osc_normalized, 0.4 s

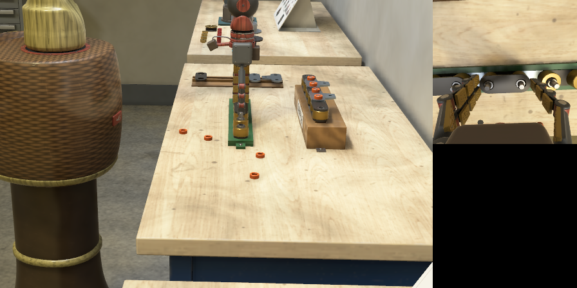R 518 122 54, 1 1 -100, 21 -98 0, 100. Base. Camera 891 -1743 623, -22 92 -34, 97 23 1

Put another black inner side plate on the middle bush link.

[0.000, 0.000, 0.000, 0.000, 0.000, 0.000, -0.66, 0.000, 0.000, 0.000]
